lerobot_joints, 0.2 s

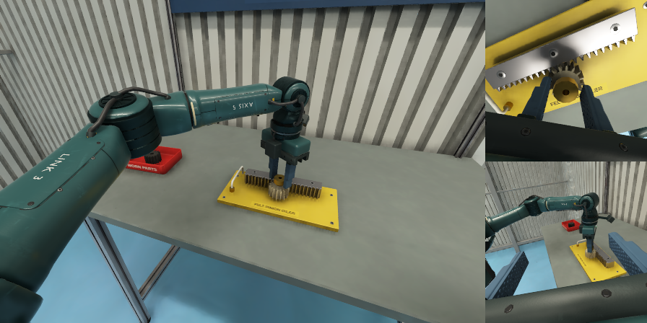R joints 37 39 22 120 -63 86 -21, 367 -228 295, 28 96 -7, 96 -27 10, 110. L joints 101 17 -94 67 -80 93 15, 553 79 72, 0 0 -100, -57 -82 0, 40. Torso joints 291. Base. Camera 114 29 382, 81 28 -52, 32 -95 0
{"right_j1.pos": 36.7, "right_j2.pos": 38.6, "right_j3.pos": 22.3, "right_j4.pos": 119.5, "right_j5.pos": -63.3, "right_j6.pos": 86.4, "right_j7.pos": -21.4, "right_grip.pos": 100, "left_j1.pos": 100.8, "left_j2.pos": 16.5, "left_j3.pos": -94.3, "left_j4.pos": 67.2, "left_j5.pos": -79.8, "left_j6.pos": 92.8, "left_j7.pos": 15.5, "left_grip.pos": 37, "t1.pos": 290.9, "forward.pos": 0.0, "left.pos": 0.0, "turn_left.pos": 0.0}

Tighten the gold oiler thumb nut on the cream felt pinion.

{"right_j1.pos": 36.7, "right_j2.pos": 38.6, "right_j3.pos": 22.3, "right_j4.pos": 119.6, "right_j5.pos": -63.3, "right_j6.pos": 86.4, "right_j7.pos": -21.4, "right_grip.pos": 100, "left_j1.pos": 101.4, "left_j2.pos": 16.5, "left_j3.pos": -95.3, "left_j4.pos": 67.3, "left_j5.pos": -79.0, "left_j6.pos": 92.2, "left_j7.pos": 44.2, "left_grip.pos": 37, "t1.pos": 290.9, "forward.pos": 0.0, "left.pos": 0.1, "turn_left.pos": 0.0}
